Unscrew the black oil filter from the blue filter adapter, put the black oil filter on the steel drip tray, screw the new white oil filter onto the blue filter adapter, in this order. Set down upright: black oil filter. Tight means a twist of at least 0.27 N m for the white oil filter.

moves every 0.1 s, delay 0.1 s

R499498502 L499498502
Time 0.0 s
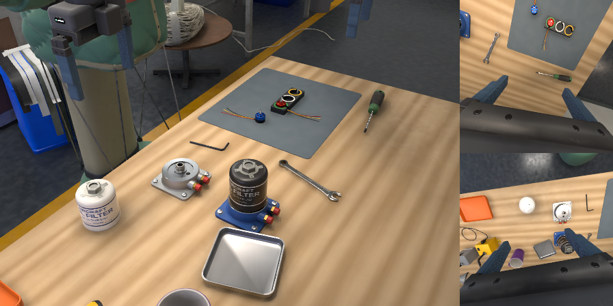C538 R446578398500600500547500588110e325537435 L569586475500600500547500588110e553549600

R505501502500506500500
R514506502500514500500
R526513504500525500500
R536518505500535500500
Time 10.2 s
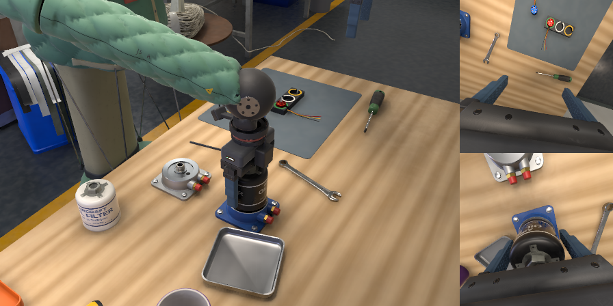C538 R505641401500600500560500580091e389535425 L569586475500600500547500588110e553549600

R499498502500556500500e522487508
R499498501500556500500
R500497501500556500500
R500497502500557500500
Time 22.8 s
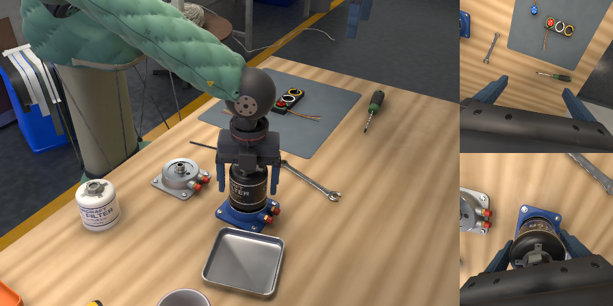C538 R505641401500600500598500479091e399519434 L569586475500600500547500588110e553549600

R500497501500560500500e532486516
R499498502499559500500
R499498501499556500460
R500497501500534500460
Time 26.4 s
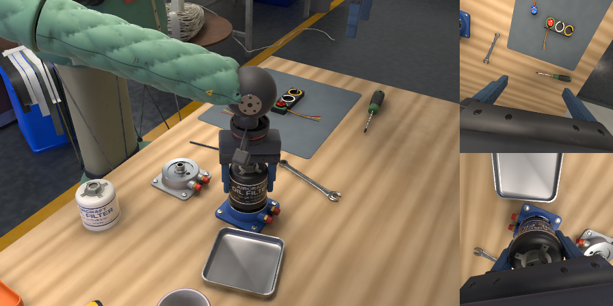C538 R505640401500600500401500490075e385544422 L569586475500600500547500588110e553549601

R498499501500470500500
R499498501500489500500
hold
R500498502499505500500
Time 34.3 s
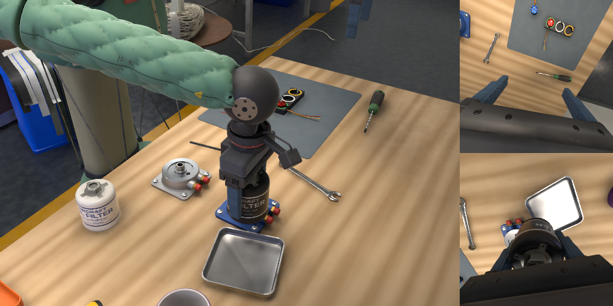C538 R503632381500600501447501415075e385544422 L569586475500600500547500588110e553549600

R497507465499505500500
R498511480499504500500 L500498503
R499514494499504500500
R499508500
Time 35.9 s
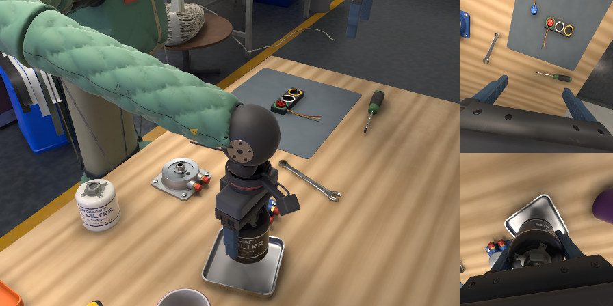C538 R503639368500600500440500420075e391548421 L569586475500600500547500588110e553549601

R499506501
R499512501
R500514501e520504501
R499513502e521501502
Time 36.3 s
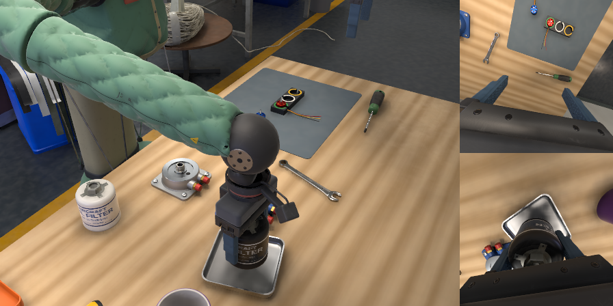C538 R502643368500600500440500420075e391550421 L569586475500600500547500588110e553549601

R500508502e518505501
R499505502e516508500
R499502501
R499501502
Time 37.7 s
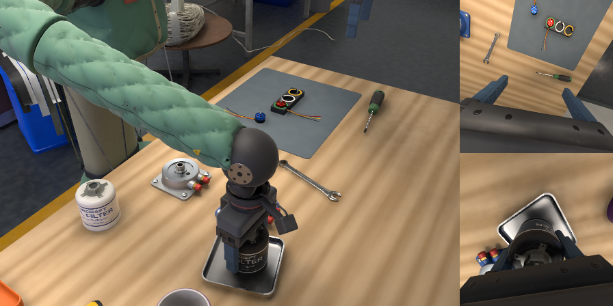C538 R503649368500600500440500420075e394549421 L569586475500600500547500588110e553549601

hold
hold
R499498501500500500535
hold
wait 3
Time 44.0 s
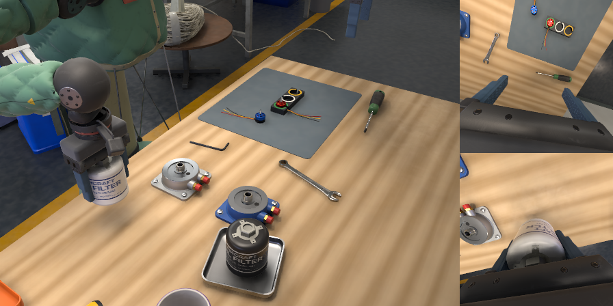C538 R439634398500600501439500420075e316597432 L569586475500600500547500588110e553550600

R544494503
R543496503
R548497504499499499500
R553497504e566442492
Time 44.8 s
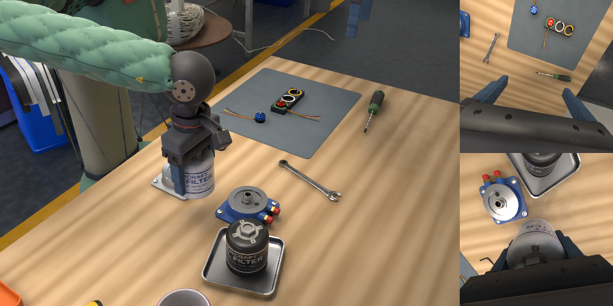C538 R482633400499600501441500419075e358544423 L569586475500600500547500588110e553549600

R551499504499499499500e568482503
R543502504499499499500e560490504
R527507503
R513512502
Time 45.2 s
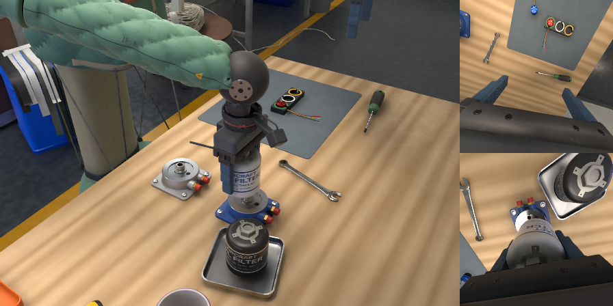C538 R501634401499600500442500419075e383535425 L569586475500600500547500588110e553549600

R503508500
R500501500
hold
hold
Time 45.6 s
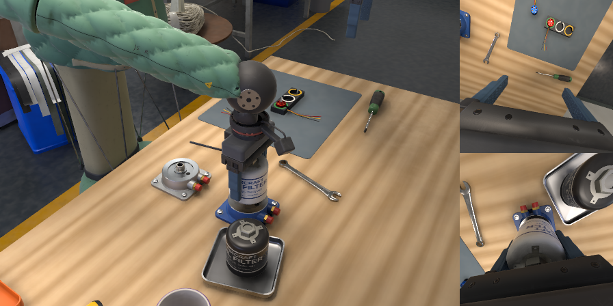C538 R505638401500600500442500418075e387536425 L569586475500600500547500588110e553549600

R500500502500499500500
R500503502
R499505502
R499504501 L499498502
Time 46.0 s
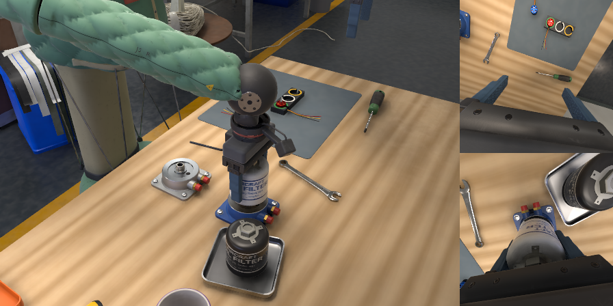C538 R505640401500600500443500418075e388537425 L569586475500600500547500588110e553549600

R499502501
R499500502
hold
hold
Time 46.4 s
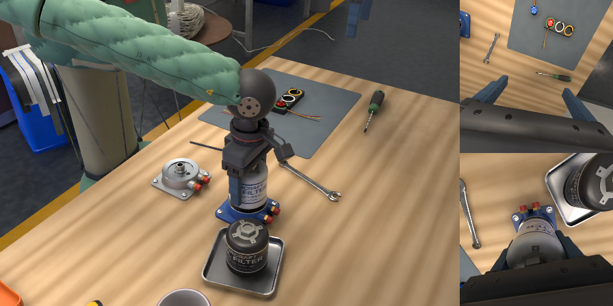C538 R505642401500600500443500418075e388537424 L569586475500600500547500588110e553549600

R500498501500508500500
R500498501500519500500
R500498501500532500500
R499499501500542500500e519491505
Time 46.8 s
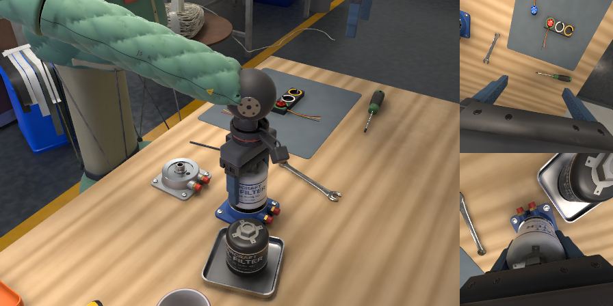C538 R505642401500600500429500430075e389537425 L569586475500600500547500588110e553549600

R499498501500551500500e524483509
R499498501500556500500
R499498501500556500500
R499498501500556500500e524488509
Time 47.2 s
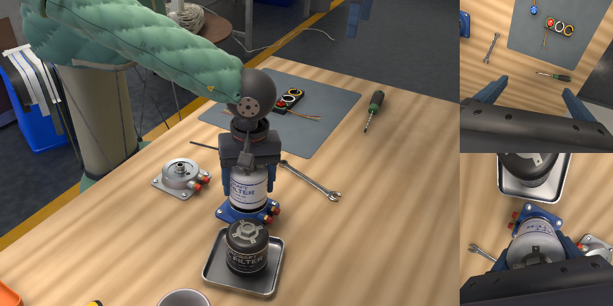C538 R505642402500600500400500500075e393529428 L569586475500600500547500588110e553549600

R499498501500558500500
R499498501500559501500e528486512
R498498501500559501500
R498498501500560501500e532485515
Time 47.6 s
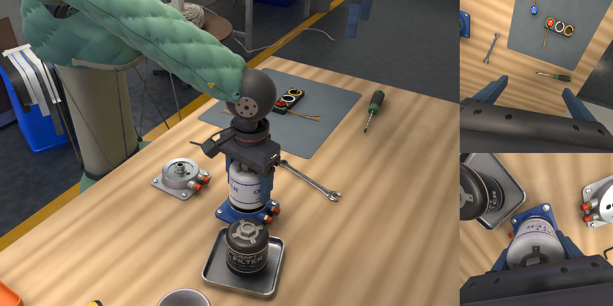C538 R505642402501600500436500577075e399520433 L569586475500600500547500588110e553549600

R498498501500559501500
R498498501500559501500e535487517
R498498501500559501500
R498498501500556501500e536491517
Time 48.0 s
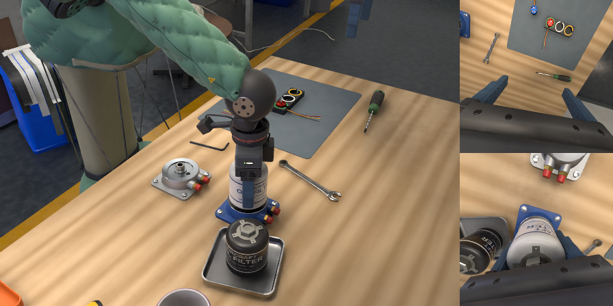C538 R505642401501600500520500598075e408511441 L569586475500600500547500588110e553549600

R498498502500553501500e527498510
R498498502500554501500e517506501
R498498502500554501500e511510496
R498498502500553500500e510511496 L499498501
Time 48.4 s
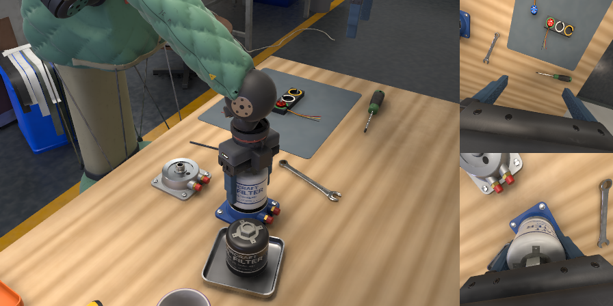C538 R505642401500600500585500553075e416505447 L569586475500600500547500588110e553549600

R498498502500555500500e510511496
R498498502500554500500e509512495
R499498502500554500500e509512494
R499498502500554500500e509512494
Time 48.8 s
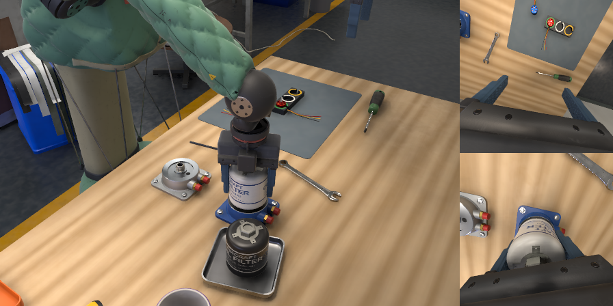C538 R505642401500600500597500474075e416505448 L569586475500600500547500588110e553549600

R499498502500554500500e509512494 L499499502
R499498502500554500500e509512495
R499498502500554500516e509512495
R499499502500540500500e509512494
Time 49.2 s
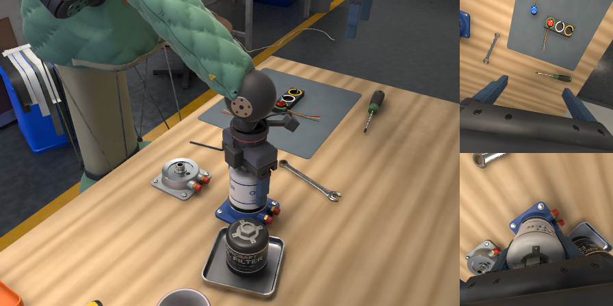C538 R505642401500600500548500412075e416505447 L569586475500600500547500588110e553549600

R499499502500519500500
hold
R500498501
L500498502
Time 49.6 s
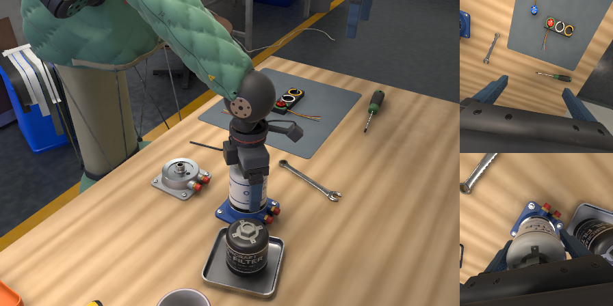C538 R504642401500600500523500403091e416505447 L569586475500600500547500588110e553549600

hold
hold
R500498502500496500500
R500498502500475500500
R499498501500453500500
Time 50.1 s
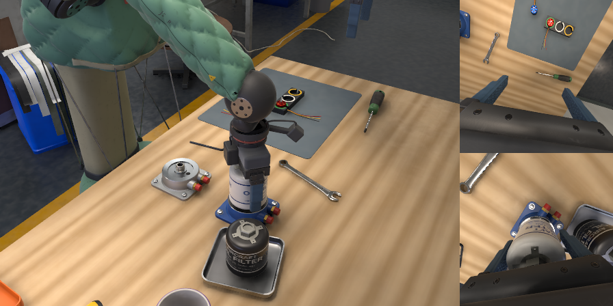C538 R505642401500600500524500403091e416506447 L569586475500600500547500588110e553549600

R498498500500442500500e482531474
R499498500500442500500
R500498502500441500500e488530479
R500498502500441500500
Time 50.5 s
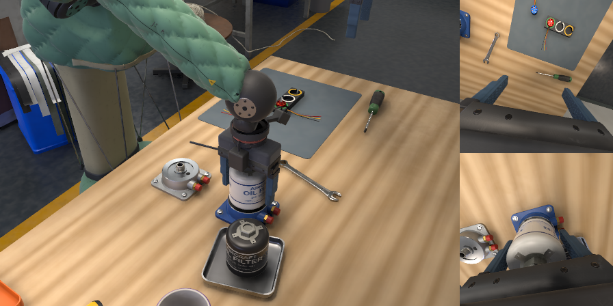C538 R505642401500600500587500451091e405514438 L569586475500600500547500588110e553549600

R500498502500440500500
R499499501500441500500e493529484
R499499501500443500500
R499498501500444500500
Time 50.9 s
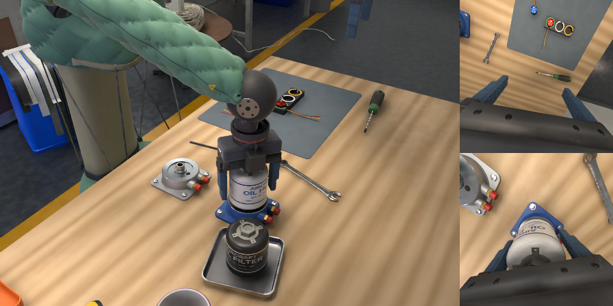C538 R505642401500600500596500527091e397524431 L569586475500600500547500588110e553549600

R499498502500443500500
R499498502500443500500
R500498501500443500500
R500498501500444500500
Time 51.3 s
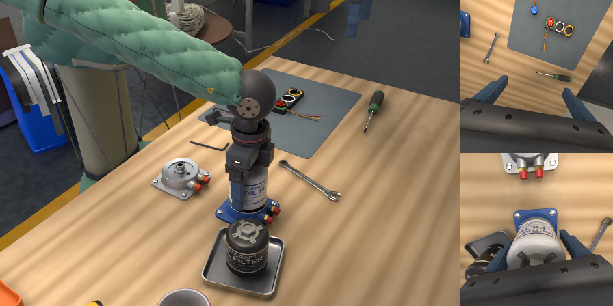C538 R505642401500600500543500590091e391532427 L569586475500600500547500588110e553549600

R499498501500444500500
R499498502500443500500
R499498502500444500500
R500498502500443500500
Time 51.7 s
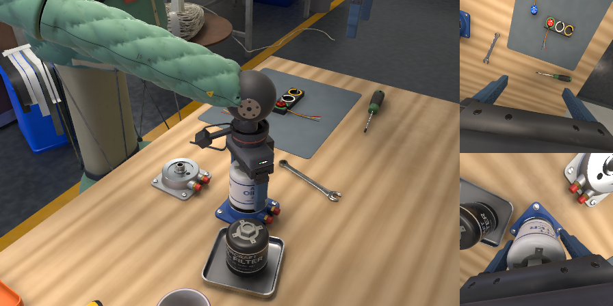C538 R505642401500600500451500587091e388539424 L569586475500600500547500588110e553549600

R500498501500444500500
R499498501500446500500
R499498501500446500500
R500497501500445500500
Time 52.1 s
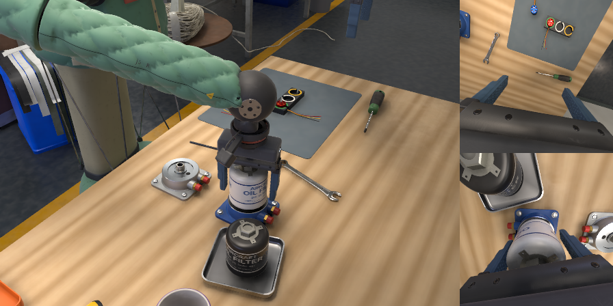C538 R505642401500600500402500522091e386543422 L569586475500600500547500588110e553549600

R499498502500445500500
R499499502500447500500
R499498501500449500460
R500497501500467499460
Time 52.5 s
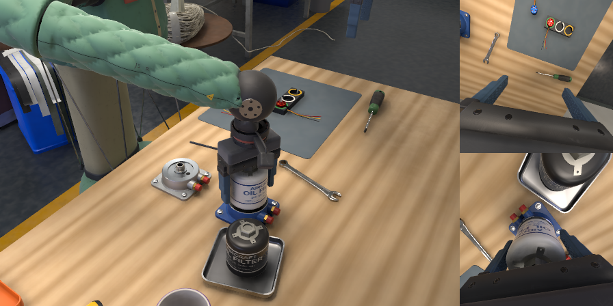C538 R505642401499600500418500443091e385547421 L569586475500600500547500588110e553549600

R499498501500488500460
R499498501500498500490
R499499501500500500490
R499499501500500500490
hold
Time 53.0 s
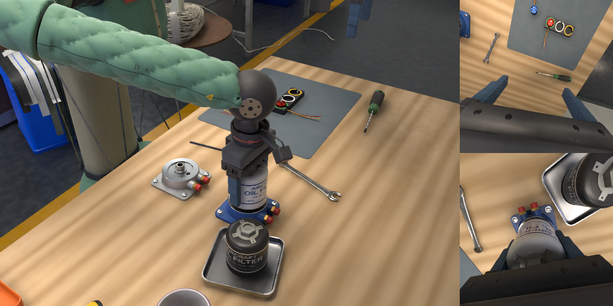C538 R505642401500600500438500421075e384548421 L569586475500600500547500588110e553549600

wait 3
R499498501500523500500
R499498501500546500500
R499498501500555500500
R499498501500554500500
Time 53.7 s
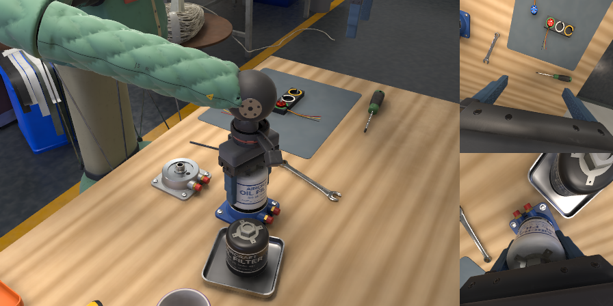C538 R505642401500600500416500446075e385546421 L569586475500600500547500588110e553549600

R499498501500554500500
R499498501500555500500
R499498501500556500500
R499498501499556500500
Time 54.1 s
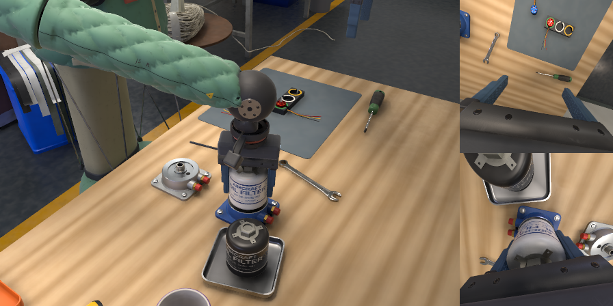C538 R505642401500600500403500526075e387542423 L569586475500600500547500588110e553549600

R499498501500556501500e519488506
R499498501500558501500
R499498501500557501500
R499498501500556501500
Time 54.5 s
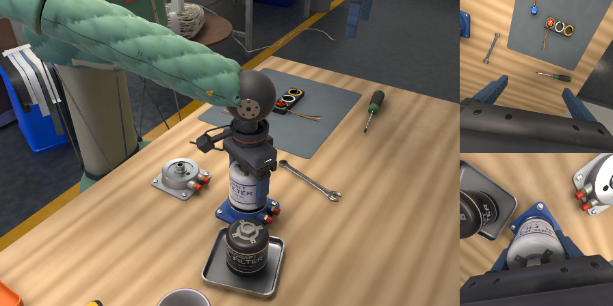C538 R505642401501600500456500590075e390535425 L569586475500600500547500588110e553549600

R499498501500557501500
R499498501500556501500
R499498501500557501500e524487509
R499498501500557501500
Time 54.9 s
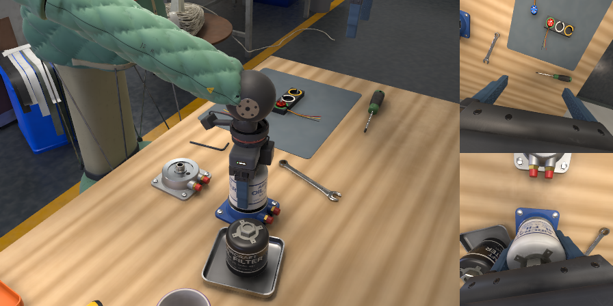C538 R505642401501600500539500592075e394528428 L569586475500600500547500588110e553549600

R499498501500559501500e527486512
R499498501500559501500
R499498501500559500500e529486513
R499498501500560500500
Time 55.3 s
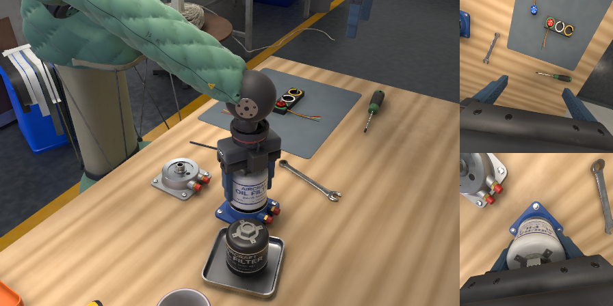C538 R505642401500600500592500540075e400519434 L569586475500600500547500588110e553550600

R499498501500558500500e533487516
R499498501500558500500
R499498501500553500516
R499498501500532501500
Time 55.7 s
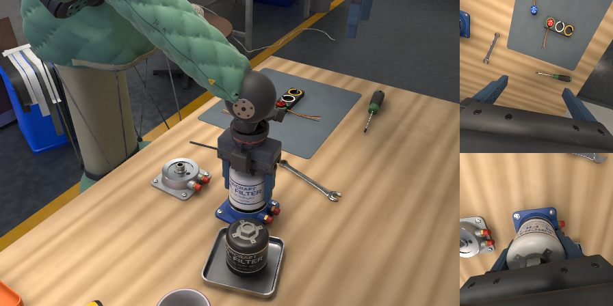C538 R505642401500600500583500444075e410510442 L569586475500600500547500588110e553549600

R499498501499511501500
hold
R499497502500494500500
R500497502500473500500e498518487
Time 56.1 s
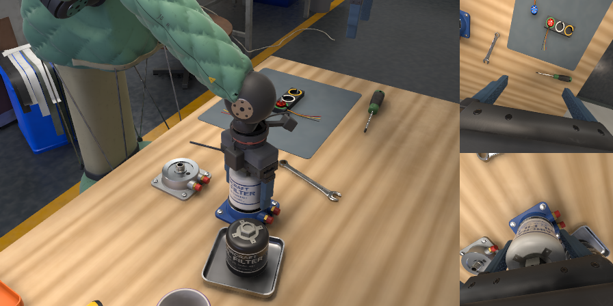C538 R505643401500600500563500422091e414507445 L569586475500600500547500588110e553549600

R500497502500451500500 L499498502
R499498501500442500500e485530477
R498499501500440500500
R500498502500440500500
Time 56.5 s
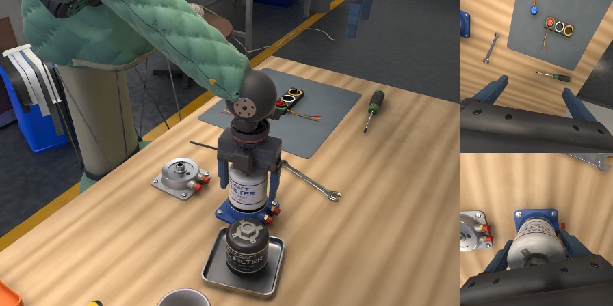C538 R505642401500600500596500472091e406513439 L569586475500600500547500588110e553549600

R500498501500442500500e492529482
R500498501500440500500
R500498502500441500500
R499498502500443500500 L500499502
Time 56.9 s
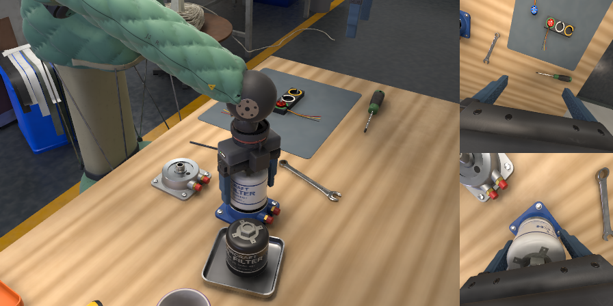C538 R505642401500600500581500559091e398523432 L569586475500600500547500588110e553549600

R499498501500443500500e499523490
R499498501500443500500
R500498502500445500500
R499499502500444500500
